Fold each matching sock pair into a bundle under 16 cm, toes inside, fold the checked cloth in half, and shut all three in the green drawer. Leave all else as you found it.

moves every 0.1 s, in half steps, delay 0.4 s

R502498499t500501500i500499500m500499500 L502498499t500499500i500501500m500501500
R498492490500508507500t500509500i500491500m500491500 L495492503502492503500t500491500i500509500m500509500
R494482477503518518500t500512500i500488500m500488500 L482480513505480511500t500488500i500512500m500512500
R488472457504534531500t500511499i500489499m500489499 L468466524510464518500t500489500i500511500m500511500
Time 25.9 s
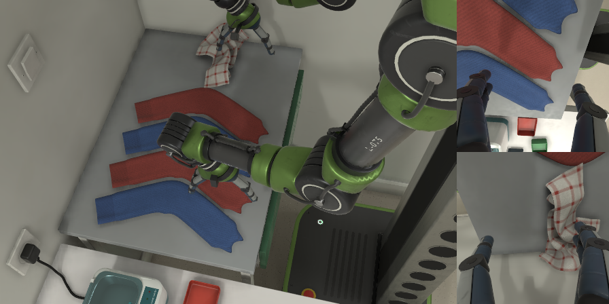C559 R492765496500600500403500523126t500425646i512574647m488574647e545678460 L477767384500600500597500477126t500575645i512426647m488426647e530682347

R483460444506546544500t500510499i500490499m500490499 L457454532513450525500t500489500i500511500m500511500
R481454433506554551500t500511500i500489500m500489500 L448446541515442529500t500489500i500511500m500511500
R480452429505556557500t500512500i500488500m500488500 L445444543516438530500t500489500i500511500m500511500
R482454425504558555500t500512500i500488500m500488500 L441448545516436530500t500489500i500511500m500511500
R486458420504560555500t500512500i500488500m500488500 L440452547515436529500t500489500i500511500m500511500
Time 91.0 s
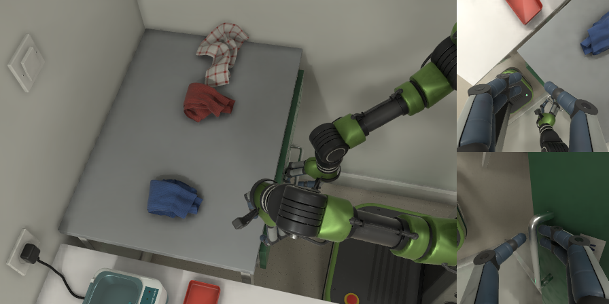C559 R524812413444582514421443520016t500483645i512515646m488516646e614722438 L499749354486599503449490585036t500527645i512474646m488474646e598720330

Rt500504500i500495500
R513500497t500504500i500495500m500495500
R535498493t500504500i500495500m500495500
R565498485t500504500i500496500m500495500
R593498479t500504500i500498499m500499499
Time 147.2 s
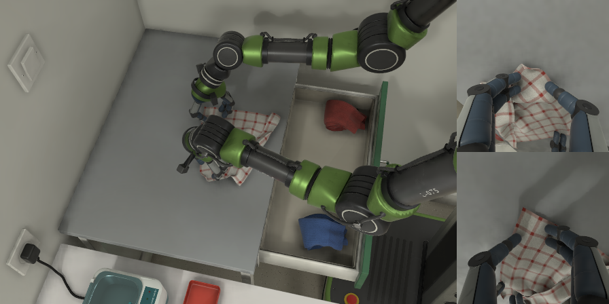C559 R469780449501600501592498539032t500475645i512524647m488525646e569711444 L467780409507600505424502564033t500526645i512476646m488477647e550714350

R505506496t500505500i500495500m500496500 Lt500496500i500504500m500505500
Rt500505500i500495500m500496500 L504506499i500504501m500505500
Rt500505500i500495500m500496500 Lt500497501i500504501m500505500
Rt500505500i500496500m500496500 L504506499t500497501i500504501m500505500
Rt500505500i500496500m500496500 L503508500t500496500i500505500m500505500
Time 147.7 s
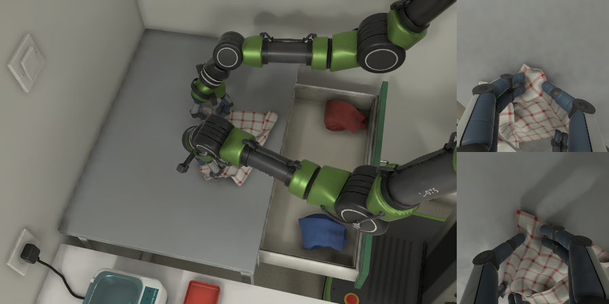C559 R469780449501600501592498539020t500481645i512518646m488519646e569711443 L467780409507600505424502564022t500522645i512481646m488483647e550714351

R504504499t500505500i500496500m500496500 L503506500t500495500i500505500m500505500
Rt500505500i500496500m500496500 Lt500495500i500505500m500505500
R504506499t500505500i500496500m500496500 L504508499t500495500i500505500m500505500
Rt500506500i500496500m500496500 Lt500497500i500505500m500505500
R506506498i500496500m500496500 L506508498t500501500i500505500m500506500
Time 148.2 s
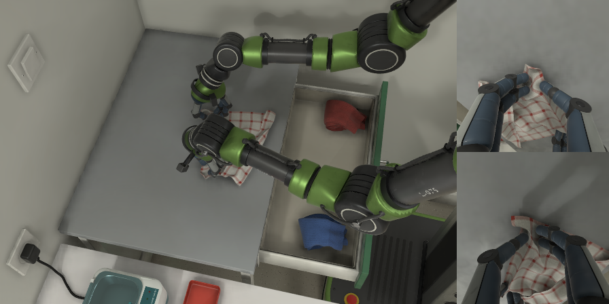C559 R469780448501600501592498539010t500486646i512512646m488514646e569711443 L466780410507600505424502564013t500518645i512487646m488490647e550714351

Rt500506499i500495500m500496500 Lt500501500i500505500m500506500
Rt500506499i500495500m500495500 Li500505500
Rt500502499i500495500m500495500 Li500504500
Ri500494499m500494499 Li500504500
R504498502500500500500i500498499m500493499 L503498498500502503500t500495499i500502499m500505498
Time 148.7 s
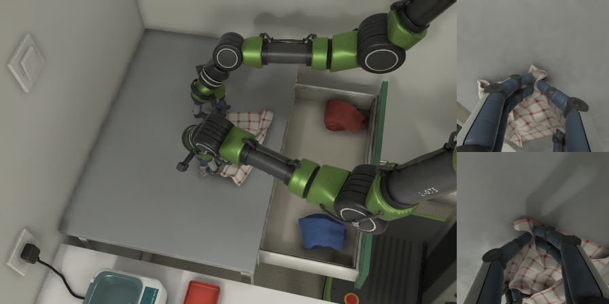C559 R469780448501600501592499539001t500490646i512507647m488509647e569711443 L467780410507600505424502564004t500517645i512494646m488497647e550714351

R501482502501500504500m500493499 L500482497498508507500t500486494i500508495m500512494
R497460500502500509500t500506497i500496498m500496498 L499460498498514514500t500478489i500514492m500517490
R496436498504500515500t500515493i500488495m500490495 L497436500496522521500t500479489i500514492m500516490
R496430498502500516500t500523488i500481491m500484491 L499430498496524524500t500483491
R497436500502500516500t500526486i500480490m500481490 L497436500497522522500t500485492i500511494
